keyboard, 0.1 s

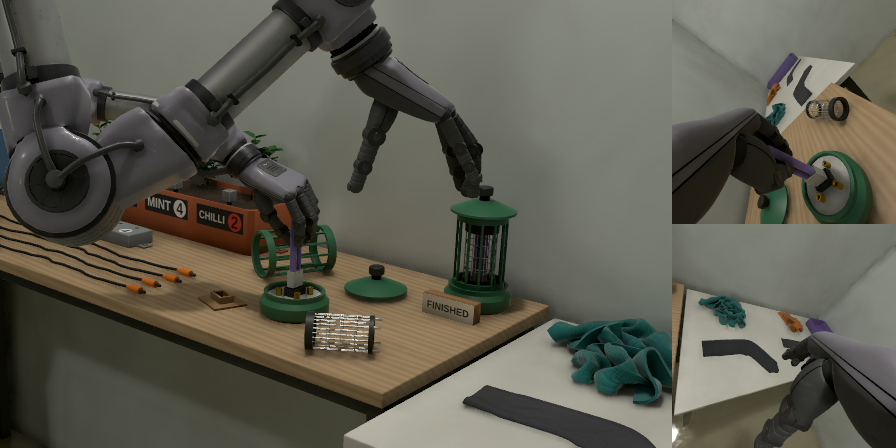R 88 222 1034, 0 100 0, 99 0 12, 96, tips 15 -12 123, 26 105 124, 5 106 125, -16 106 122, -40 102 103. L -54 436 1558, 32 94 7, -80 23 56, 5, tips 15 -41 121, 22 -61 124, 5 -62 125, -12 -57 122, -30 -58 109. Base. Camera 1362, 1 25 97, 100 -4 0

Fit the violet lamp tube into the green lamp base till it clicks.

L> f3 x5
